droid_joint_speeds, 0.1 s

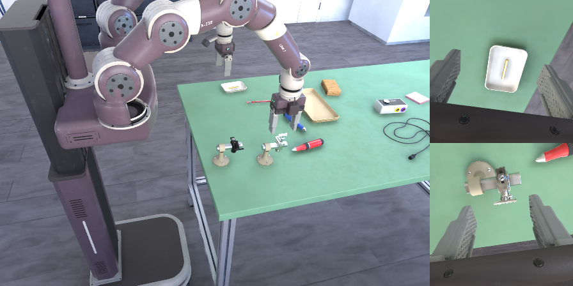R joints -6 50 14 75 1 40 95, 547 -133 150, 1 1 -100, 100 2 1, 65. L joints 22 43 24 81 0 32 -17, 473 359 127, 1 0 -100, -9 100 0, 94. Torso joints 840. Base. Camera 117 -881 766, 20 74 -64, 97 -24 3

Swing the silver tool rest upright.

[0.14, -0.67, 0.09, 0.58, -0.02, 0.01, -0.13, 0.11, 0.00, 0.01, 0.00, -0.01, 0.00, 0.01, 0.00, 0.00, 0.000, 0.000, 0.000, 0.00]
